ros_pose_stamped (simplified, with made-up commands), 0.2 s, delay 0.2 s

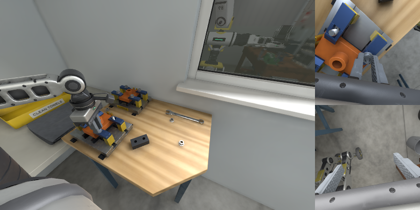R 269 -419 205, 0 0 -100, -7 -100 0, 110. L 270 385 110, 0 0 -100, -89 -46 0, 18. Base. Camera 118 37 454, 71 34 -61, 43 -90 0
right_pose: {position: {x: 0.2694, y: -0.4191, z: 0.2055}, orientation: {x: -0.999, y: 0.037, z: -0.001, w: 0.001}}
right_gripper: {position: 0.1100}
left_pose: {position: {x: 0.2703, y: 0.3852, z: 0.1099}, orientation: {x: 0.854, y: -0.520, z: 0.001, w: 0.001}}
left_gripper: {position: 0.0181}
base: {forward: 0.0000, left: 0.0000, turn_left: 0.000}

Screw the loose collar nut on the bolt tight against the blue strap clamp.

right_pose: {position: {x: 0.2692, y: -0.4191, z: 0.2056}, orientation: {x: -0.999, y: 0.037, z: -0.002, w: 0.001}}
left_pose: {position: {x: 0.2703, y: 0.3852, z: 0.1099}, orientation: {x: 0.552, y: -0.834, z: 0.001, w: 0.002}}
left_gripper: {position: 0.0001}
base: {forward: -0.0002, left: 0.0000, turn_left: 0.000}
